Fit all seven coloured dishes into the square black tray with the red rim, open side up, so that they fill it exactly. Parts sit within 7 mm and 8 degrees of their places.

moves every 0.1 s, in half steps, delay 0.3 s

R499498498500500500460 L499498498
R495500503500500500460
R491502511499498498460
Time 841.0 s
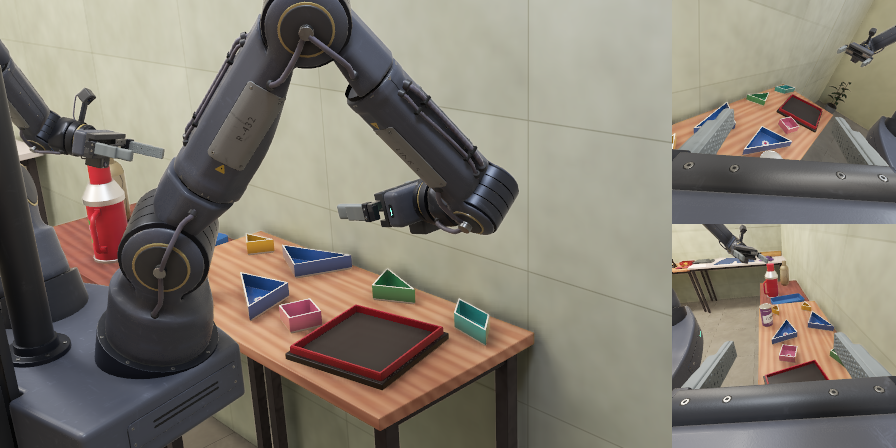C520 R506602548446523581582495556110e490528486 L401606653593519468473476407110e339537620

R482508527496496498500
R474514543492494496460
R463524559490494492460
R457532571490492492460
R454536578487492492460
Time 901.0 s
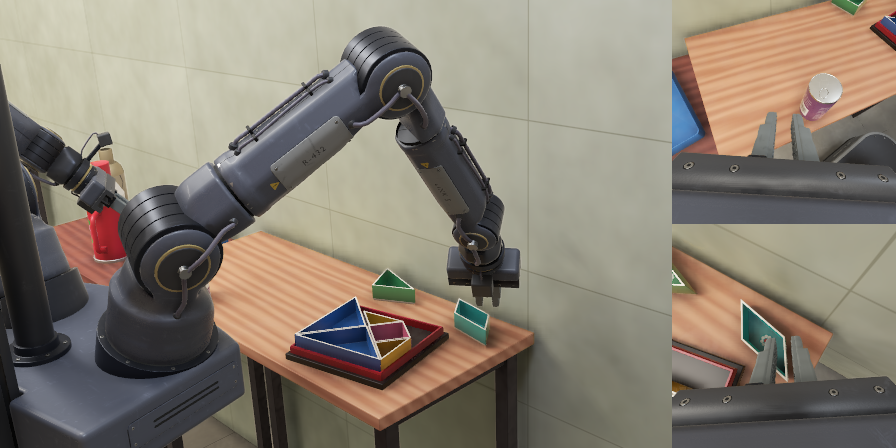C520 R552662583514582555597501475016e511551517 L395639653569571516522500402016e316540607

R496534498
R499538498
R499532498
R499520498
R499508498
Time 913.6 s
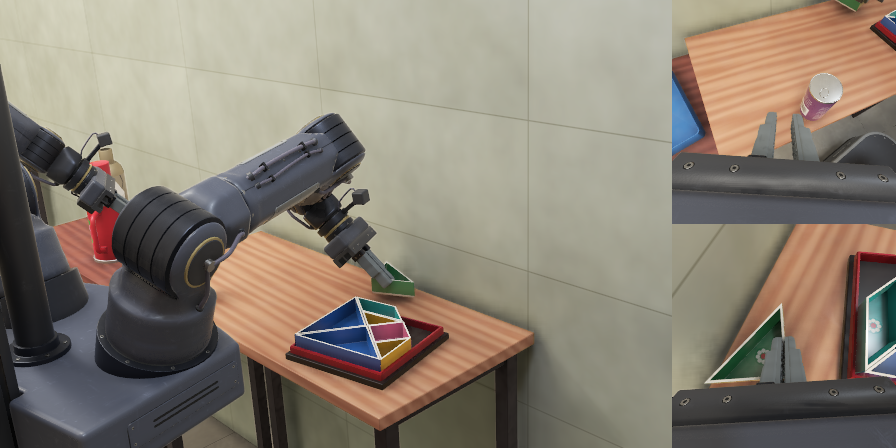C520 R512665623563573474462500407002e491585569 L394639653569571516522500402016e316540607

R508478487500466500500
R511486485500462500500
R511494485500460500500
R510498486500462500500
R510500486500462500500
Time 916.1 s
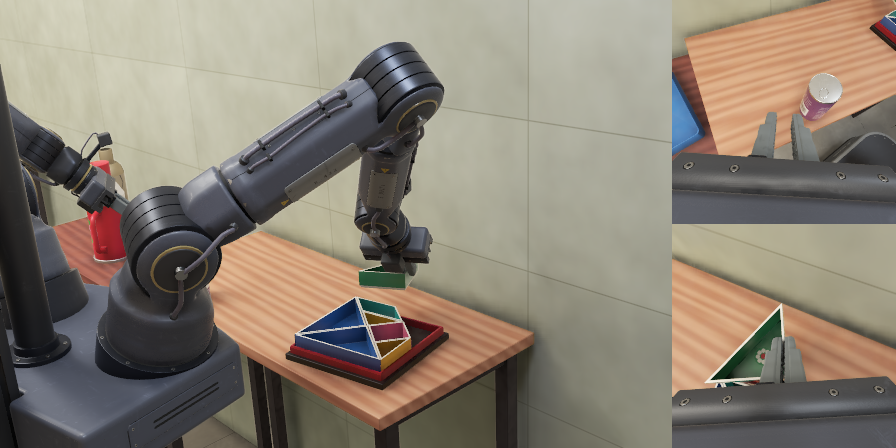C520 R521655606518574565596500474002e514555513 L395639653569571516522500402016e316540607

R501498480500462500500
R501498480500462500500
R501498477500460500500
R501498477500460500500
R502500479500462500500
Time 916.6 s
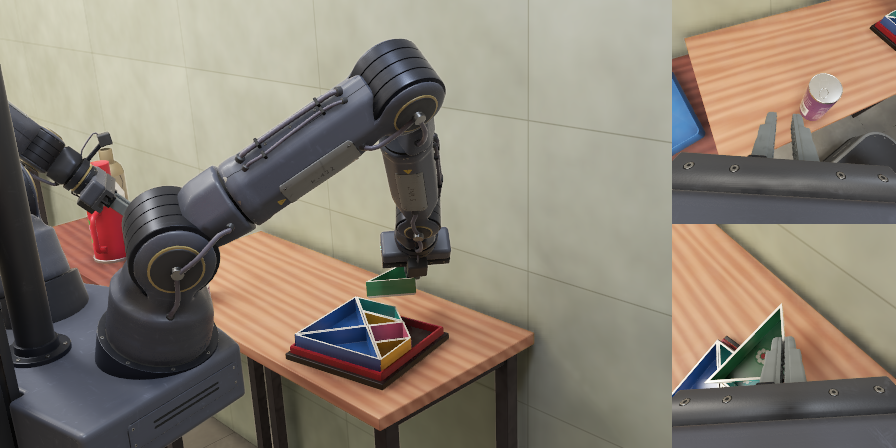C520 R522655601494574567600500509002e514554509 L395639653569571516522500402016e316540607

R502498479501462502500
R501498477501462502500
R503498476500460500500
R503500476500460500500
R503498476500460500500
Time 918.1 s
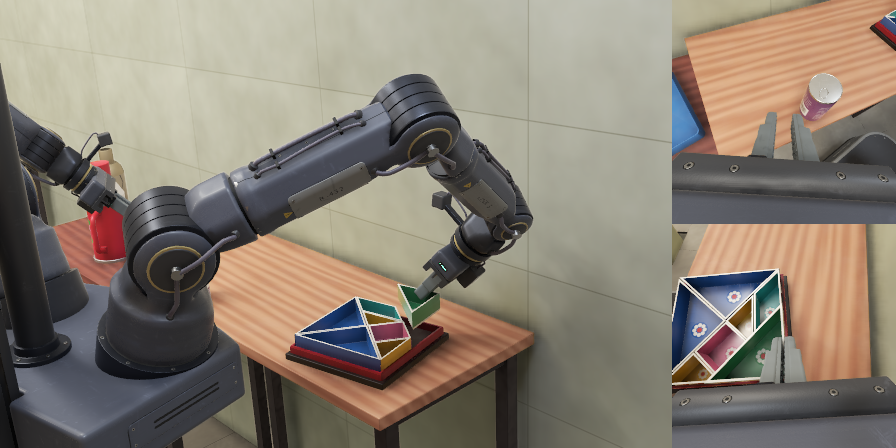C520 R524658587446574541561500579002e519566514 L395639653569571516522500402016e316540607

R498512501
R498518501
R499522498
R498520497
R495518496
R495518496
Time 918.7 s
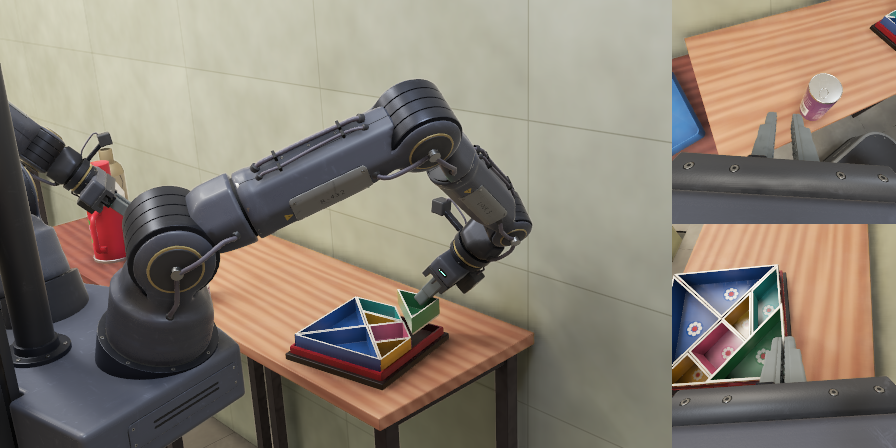C520 R524662587446574541561500579002e520568515 L395639653569571516522500402016e316540607

R498516497
R499514498
R500512500
R500510500
R499506498
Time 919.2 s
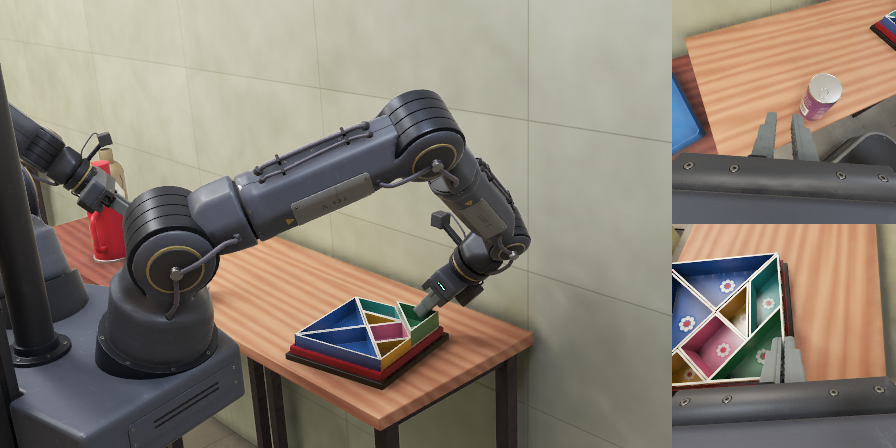C520 R523667587446574541561500579002e521571515 L395639653569571516522500402016e316540607

hold
hold
hold
R500498500500500500538
hold
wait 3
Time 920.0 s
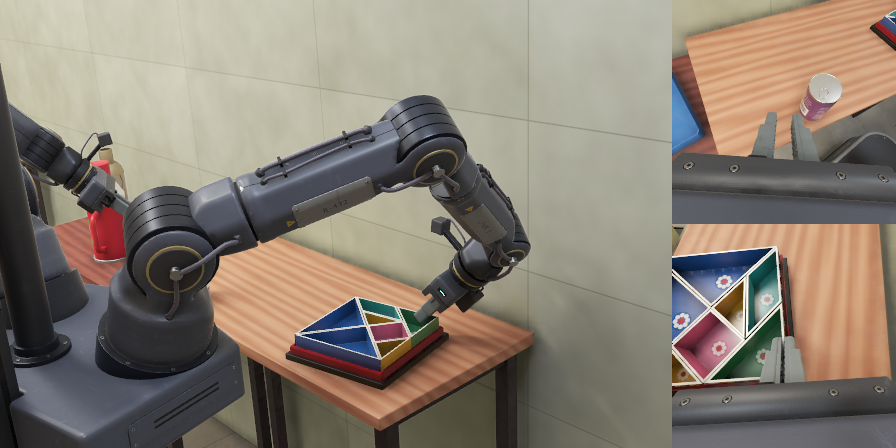C520 R523669587446574541561500579002e521573516 L395639653569571516522500402016e316540607

hold
hold
hold
R499488498
R499468498
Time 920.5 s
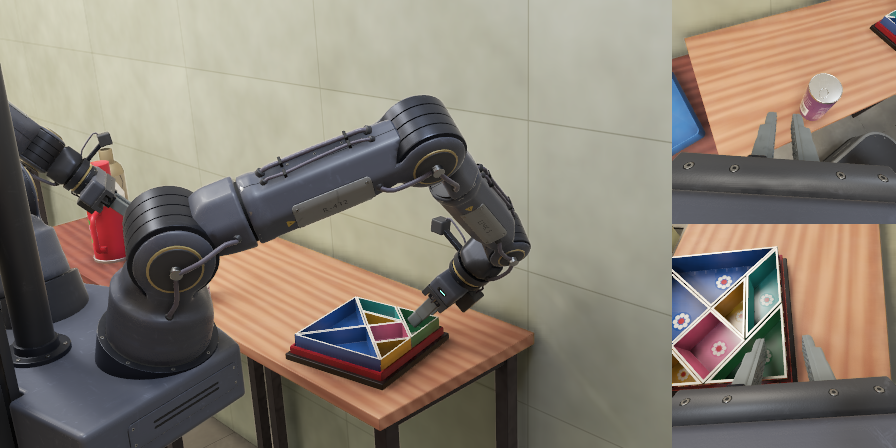C520 R523669587446574541561500579040e521573516 L395639653569571516522500402016e316540607

R495442496
R492424491e487450477
R480416482
R470414470
R458416461
R454422454
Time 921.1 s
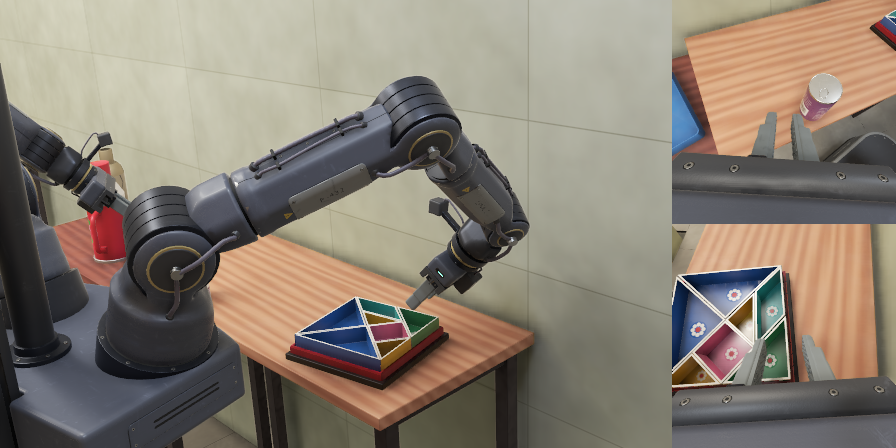C520 R522656586446574541561500579040e518561511 L395639653569571516522500402016e316540607

R456440457
R464458466
R477476477
R490490490
hold
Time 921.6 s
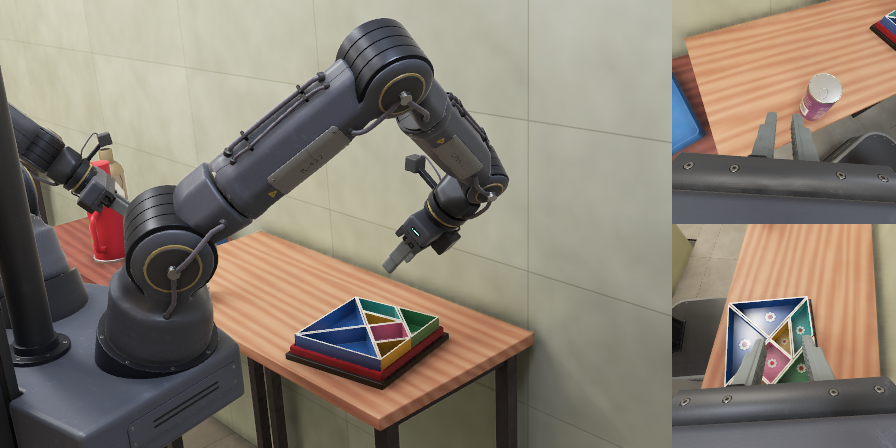C520 R512637576447574541561500579040e508544501 L395639653569571516522500402016e316540607

hold
hold
hold
hold
hold
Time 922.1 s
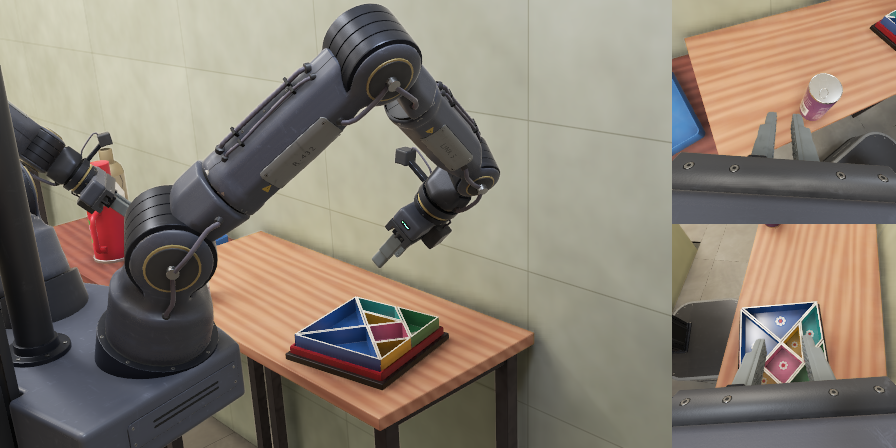C520 R510635574446574541561500579040e507543500 L395639653569571516522500402016e316540607

hold
hold
hold
hold
hold
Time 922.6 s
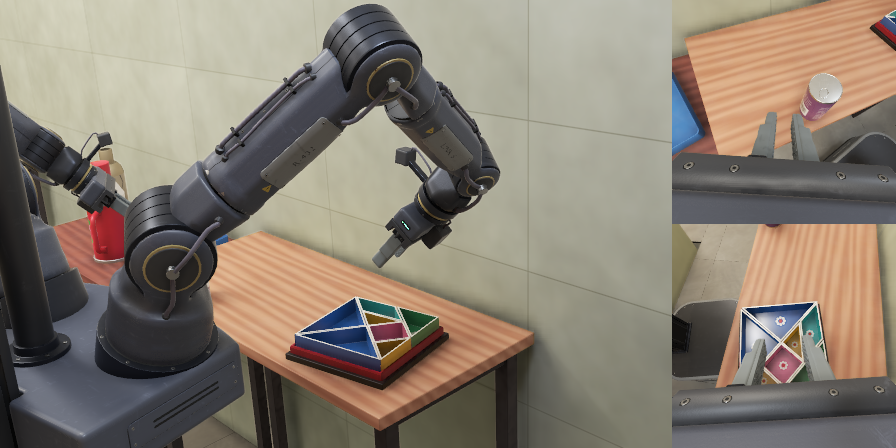C520 R510635574446574541561500579040e507543500 L395639653569571516522500402016e316540607

hold
hold
hold
hold
hold
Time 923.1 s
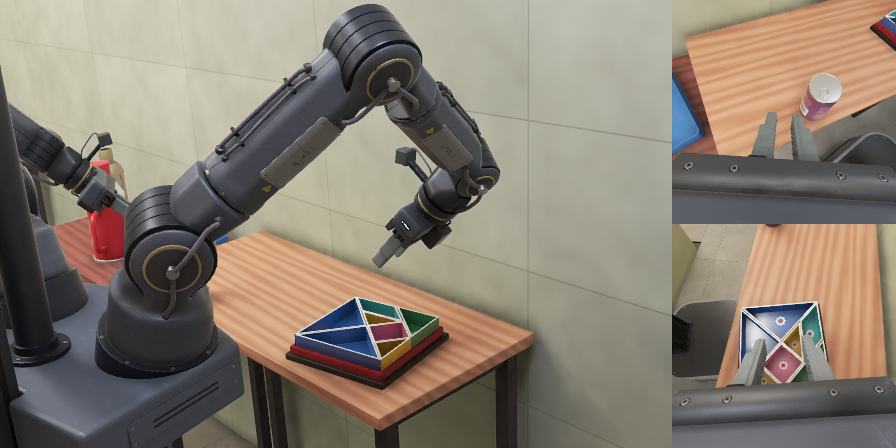C520 R510635574446574541561500579040e507543500 L395639653569571516522500402016e316540607

done
